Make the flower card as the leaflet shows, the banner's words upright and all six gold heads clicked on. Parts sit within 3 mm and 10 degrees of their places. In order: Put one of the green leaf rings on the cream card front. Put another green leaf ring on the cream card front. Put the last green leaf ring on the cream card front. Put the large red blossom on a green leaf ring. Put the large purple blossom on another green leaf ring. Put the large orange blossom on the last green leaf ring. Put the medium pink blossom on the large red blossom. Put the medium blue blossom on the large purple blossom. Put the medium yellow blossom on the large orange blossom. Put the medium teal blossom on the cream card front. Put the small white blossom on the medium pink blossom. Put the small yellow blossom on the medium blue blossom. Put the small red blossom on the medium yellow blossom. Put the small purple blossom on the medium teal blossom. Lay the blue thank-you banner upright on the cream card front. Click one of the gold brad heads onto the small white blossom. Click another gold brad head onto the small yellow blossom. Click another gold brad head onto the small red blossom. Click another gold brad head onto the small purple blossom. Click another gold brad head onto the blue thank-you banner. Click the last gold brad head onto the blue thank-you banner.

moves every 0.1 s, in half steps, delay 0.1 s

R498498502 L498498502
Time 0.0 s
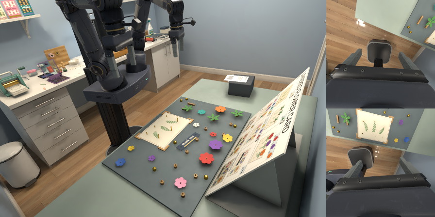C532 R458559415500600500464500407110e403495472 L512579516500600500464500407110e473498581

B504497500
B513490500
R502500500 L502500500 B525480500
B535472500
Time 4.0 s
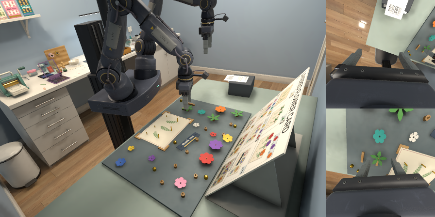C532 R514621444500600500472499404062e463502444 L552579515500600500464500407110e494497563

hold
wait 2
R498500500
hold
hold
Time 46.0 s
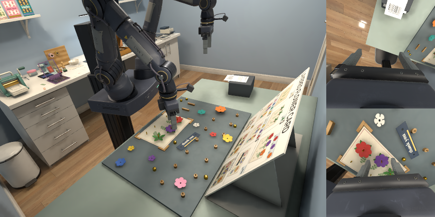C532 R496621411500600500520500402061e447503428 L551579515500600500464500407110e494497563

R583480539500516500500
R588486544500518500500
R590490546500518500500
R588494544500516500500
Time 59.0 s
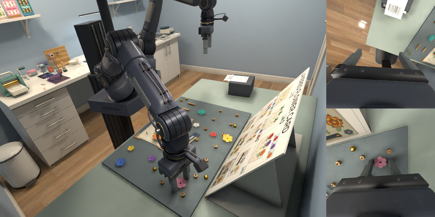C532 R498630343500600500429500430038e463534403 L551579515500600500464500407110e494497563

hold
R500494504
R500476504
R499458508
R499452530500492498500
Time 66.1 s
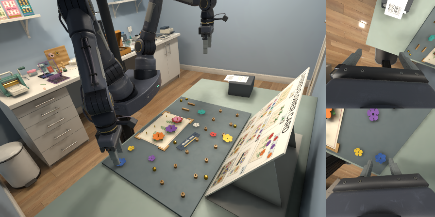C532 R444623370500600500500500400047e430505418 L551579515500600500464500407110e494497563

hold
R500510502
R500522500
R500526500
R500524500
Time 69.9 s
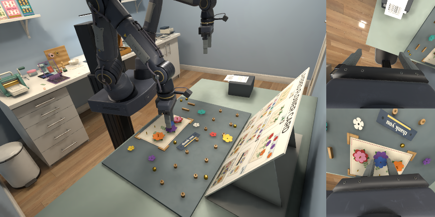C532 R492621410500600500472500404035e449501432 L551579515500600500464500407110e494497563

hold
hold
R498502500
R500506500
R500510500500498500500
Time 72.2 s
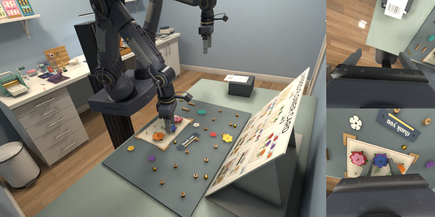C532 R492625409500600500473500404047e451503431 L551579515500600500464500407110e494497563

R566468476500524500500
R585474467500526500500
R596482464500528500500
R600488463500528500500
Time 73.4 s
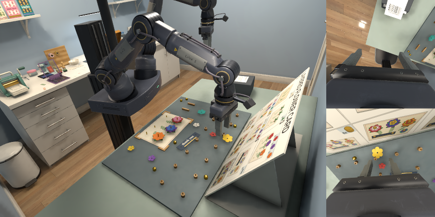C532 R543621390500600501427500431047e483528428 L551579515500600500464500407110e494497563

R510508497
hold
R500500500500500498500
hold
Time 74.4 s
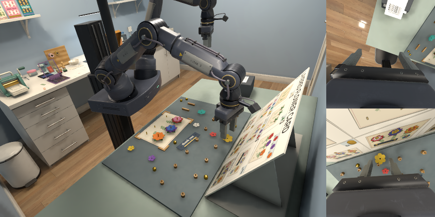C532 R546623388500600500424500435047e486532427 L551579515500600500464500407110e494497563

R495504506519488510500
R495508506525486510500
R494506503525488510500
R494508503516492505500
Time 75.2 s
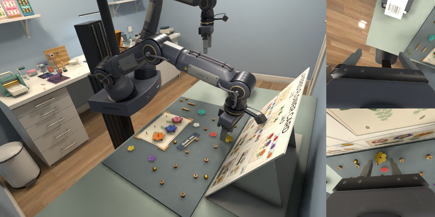C532 R545626390491598518431507428047e488544421 L551579515500600500464500407110e494497563

R496510504
R498510504
hold
R498502502
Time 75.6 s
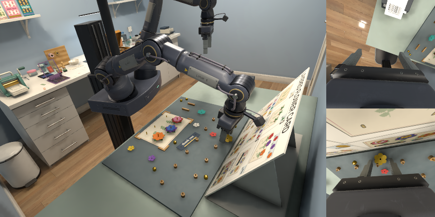C532 R545629390491598518431508428047e488545421 L551579515500600500464500407110e494497563

hold
hold
R498498502500500500487
hold
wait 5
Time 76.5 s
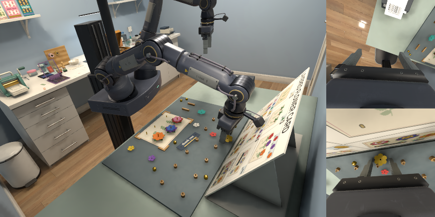C532 R545629390491598519431508428043e489545421 L551579515500600500464500407110e494497563

hold
R498488500
R498466500
R488450503498496498500
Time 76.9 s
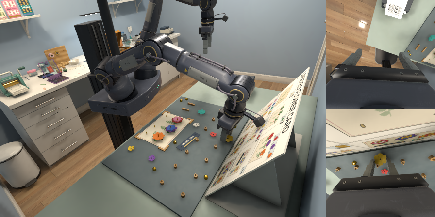C532 R545628390491598519431508428035e488545421 L551579515500600500464500407110e494497563

R461452507496490496500
R433460510495482493500
R411472512495480493500
R396478513495478493500
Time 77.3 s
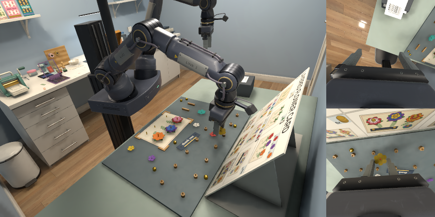C532 R536619391493599515438508422035e482532422 L551579515500600500464500407110e494497563

R392484515494478495500
R392490515494478495500
R392494516494478495500
R390496514494478495500
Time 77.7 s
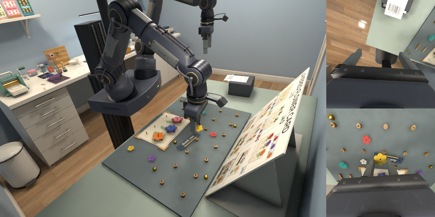C532 R514617394495599510451507413035e466514424 L551579515500600500464500407110e494497563

R390500514494478495500
R394504515494478495500
R394510515492478495500
R402514513492478497500
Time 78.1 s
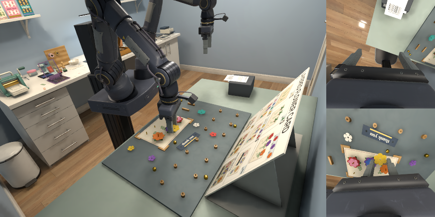C532 R492617397498600505466504406035e449504426 L551579515500600500464500407110e494497563

R427514512492480497500
R453514508494482497500
R469512505
R484508501
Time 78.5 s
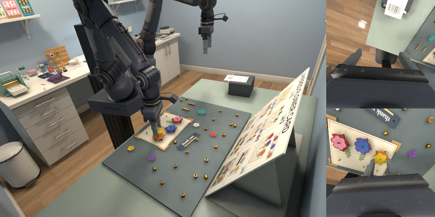C532 R478621399500600500480500402035e439500428 L551579515500600500464500407110e494497563

R492504501
hold
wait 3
R500500502500502500500
R498504502500510500500
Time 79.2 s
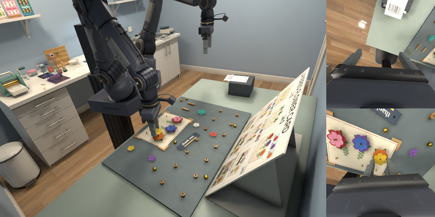C532 R477622399500600500480500402035e439500428 L551579515500600500464500407110e494497563

R498508502500514500500
R498510504500510500500
R500512504
R498512502
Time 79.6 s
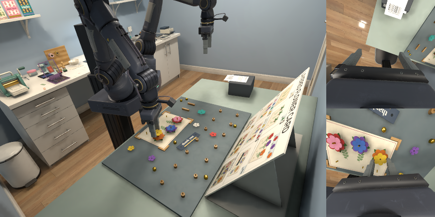C532 R477623399500600500473500404035e440501427 L551579515500600500464500407110e494497563

R498510500
R498510500
R500510502
hold
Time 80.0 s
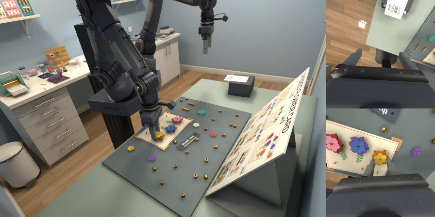C532 R477626399500600500473500404035e442502426 L551579515500600500464500407110e494497563

hold
R498498502
hold
R498498502500500500512
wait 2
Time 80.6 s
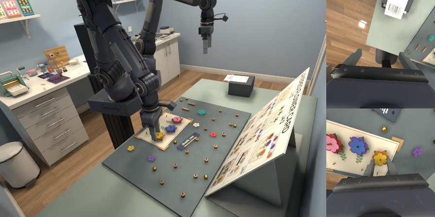C532 R477627400500600500473500404035e443502426 L551579515500600500464500407110e494497563

hold
hold
hold
R500498500
R500486500
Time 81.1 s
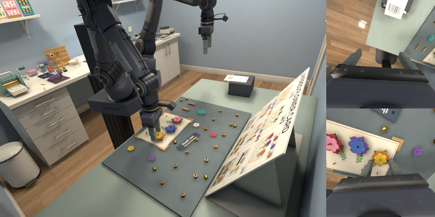C532 R477627400500600500473500404047e443502426 L551579515500600500464500407110e494497563

R502474504
R520466518498510500500
R543466534500520500500
R564472552500524500500
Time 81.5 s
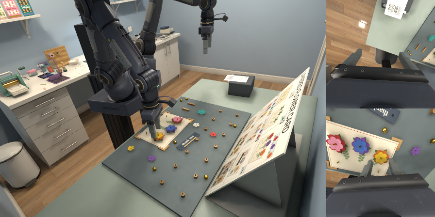C532 R478623401500600500470500404047e441501428 L551579515500600500464500407110e494497563

R573480559500524500500
R579486563500524500500e549500533
R581490563500524500500
R581494563500524498500
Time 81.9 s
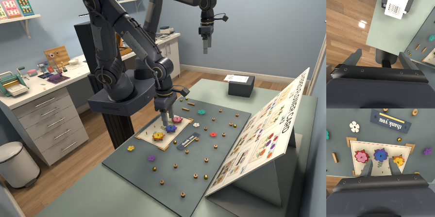C532 R493618412500600500454500411047e447500434 L551579515500600500464500407110e494497563

R579496563500524498500
R579500563500524498500
R583506564500526500500
R579512561500524500500
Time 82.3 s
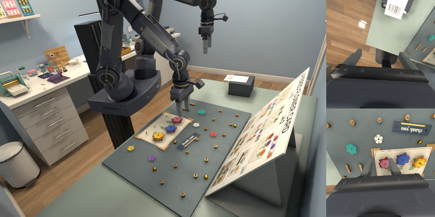C532 R510617425500600500439500420047e459502441 L551579515500600500464500407110e494497563

R577514561500524498500
R558516547502524498500
R541516534502522498500
R524516518500514500500
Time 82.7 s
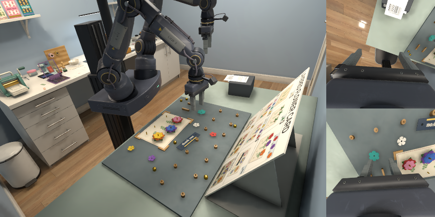C532 R526621436500600500426500433047e471507449 L551579515500600500464500407110e494497563

R513512511
hold
R500500502500500498500
hold
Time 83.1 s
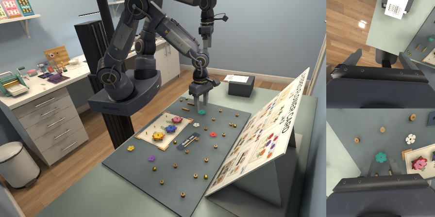C532 R530623439499600500422499437047e476509451 L551579515500600500464500407110e494497563

hold
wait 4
R498498498
hold
hold
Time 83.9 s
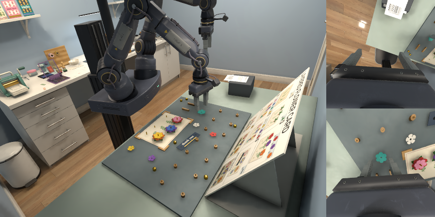C532 R530623439500600500422500437047e475509451 L551579515500600500464500407110e494497563

hold
R498512498
R497522494
R497528494
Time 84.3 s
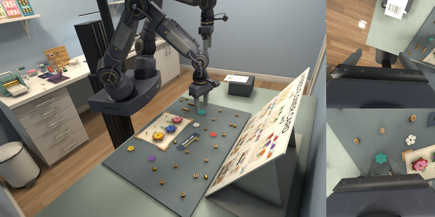C532 R530625438500600500422500437047e476509451 L551579515500600500464500407110e494497563

R498524498
R498518502
R498510502
hold
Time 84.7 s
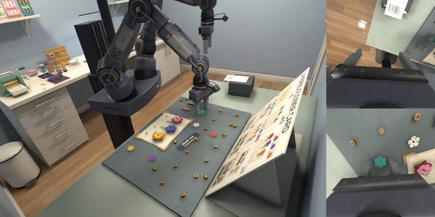C532 R529630438500600500422500437047e479512450 L551579515500600500464500407110e494497563

hold
hold
R498498500500498500486
hold
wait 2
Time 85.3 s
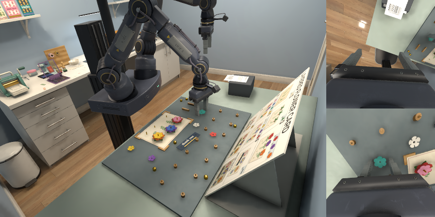C532 R529630438500600500423500437047e479512450 L551579515500600500464500407110e494497563

hold
hold
R498488500
R498468500
R485454493500504500500
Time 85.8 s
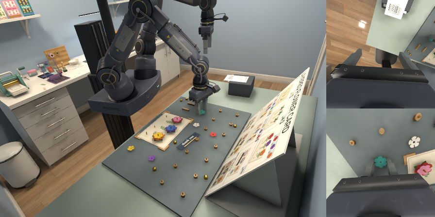C532 R529629438500600500423500437035e478512450 L551579515500600500464500407110e494497563

R458452480500508500500
R431460468500510500500
R409468458500510500500
R402478453500510500500
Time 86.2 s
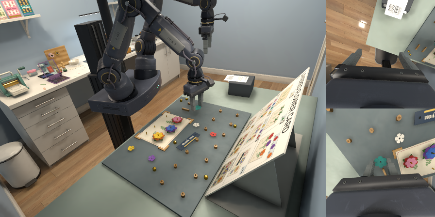C532 R522620434500600500420500440035e469505449 L551579515500600500464500407110e494497563

R394484448500510500500
R398490451500510500500
R396494451500512502500
R396498451500512502500
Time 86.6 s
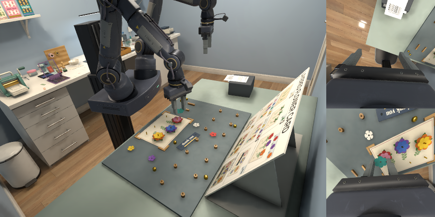C532 R501617424500600500416500446035e453498443 L551579515500600500464500407110e494497563

R394502450500510500500
R398508451500510500500
R396514451500512502500
R411518458498512502500
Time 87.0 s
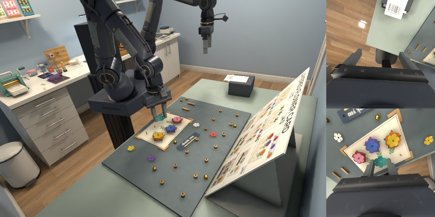C532 R479617414501600500412501453035e439496438 L551579515500600500464500407110e494497563

R440518473498510500500
R465518485500508500500
R484520495
R496518500
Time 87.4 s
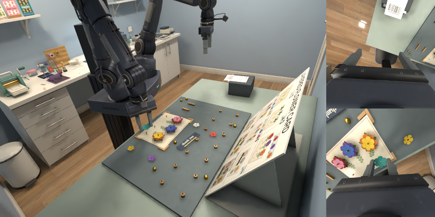C532 R466621407500600500408501460035e435496435 L551579515500600500464500407110e494497563

hold
hold
hold
hold
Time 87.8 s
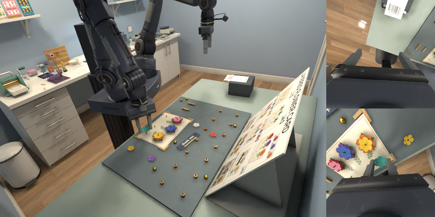C532 R465624407500600500408500460035e437497434 L551579515500600500464500407110e494497563

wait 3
R500500502
hold
R500498502
hold
hold
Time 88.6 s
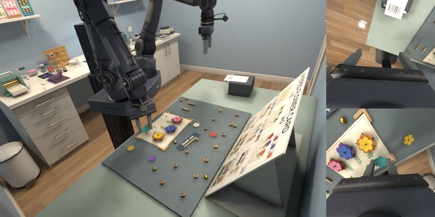C532 R465624407500600500408500460035e438497434 L551579515500600500464500407110e494497563

hold
R500504500
R500508498
R500510498
R498510500
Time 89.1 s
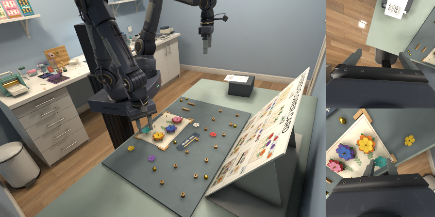C532 R466625407500600500408500460035e439498434 L551579515500600500464500407110e494497563

R498510500
R498510502
R500512502498498500500
R498512502
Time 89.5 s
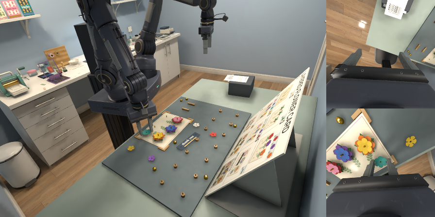C532 R466627407500600500408500460035e441499432 L551579515500600500464500407110e494497563

R498508500500500500500
hold
hold
R500498502500500500511
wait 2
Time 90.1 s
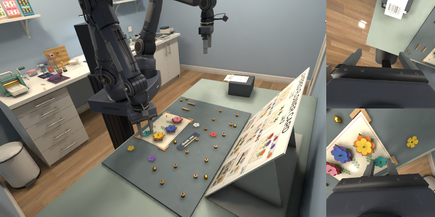C532 R466629407500600500408500460035e443500431 L551579515500600500464500407110e494497563

hold
hold
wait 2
R498490502
R498478502
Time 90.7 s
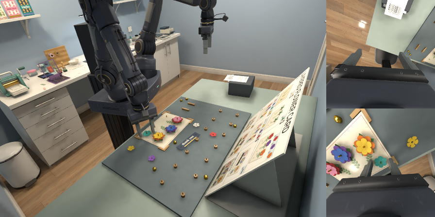C532 R466629407500600500408500460046e443500431 L551579515500600500464500407110e494497563

R514466503500490500500
R539460508500476500500
R567460512500464500500
R585466516500462500500
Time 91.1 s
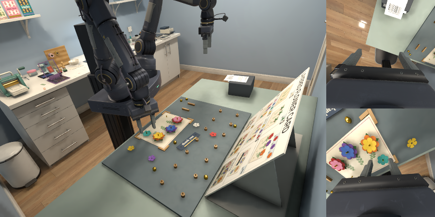C532 R469623407500600500412500453046e439497434 L551579515500600500464500407110e494497563

R595478516500462500500
R601486517500460500500
R601492517500462500500
R601498517500462498500
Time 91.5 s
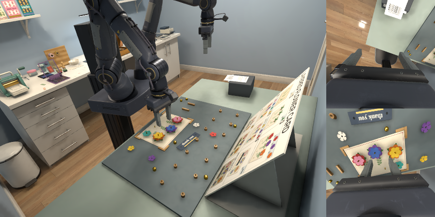C532 R489618410499600500428500430046e446499436 L551579515500600500464500407110e494497563

R601504517500462498500
R599512517500462498500
R585516516500462500500
R561518511500462500500
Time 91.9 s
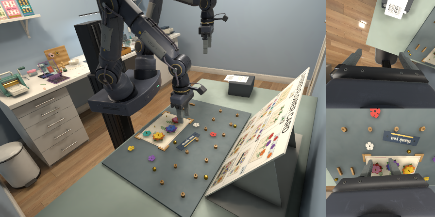C532 R510619413500600500450500413046e460504435 L551579515500600500464500407110e494497563

R538516505500470498500
R520514504
R508508501
R502504502
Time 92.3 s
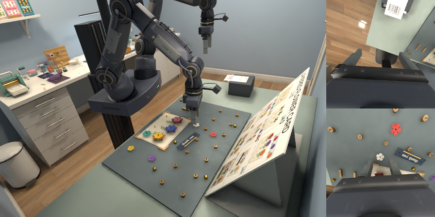C532 R519623415500600500468500405046e467509434 L551579515500600500464500407110e494497563

hold
hold
R498498500
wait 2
R498500500500500500491
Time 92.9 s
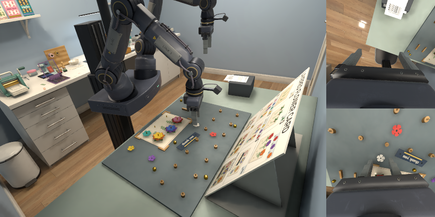C532 R520623415500600500468500405046e467509434 L551579515500600500464500407110e494497563

R498510500
R500522500498498500500
R500526500
R498526500
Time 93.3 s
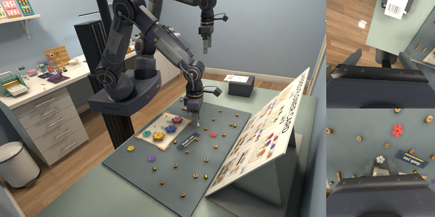C532 R520626414500600500469500405037e469510434 L551579515500600500464500407110e494497563

R498518502
R498510502
hold
hold
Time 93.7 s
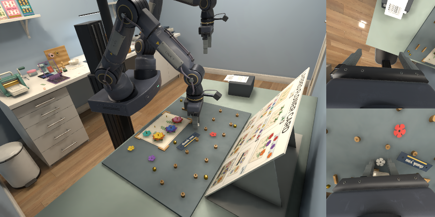C532 R520630414500600500469500405037e471512433 L551579515500600500464500407110e494497563

hold
R498498500500500500486
hold
hold
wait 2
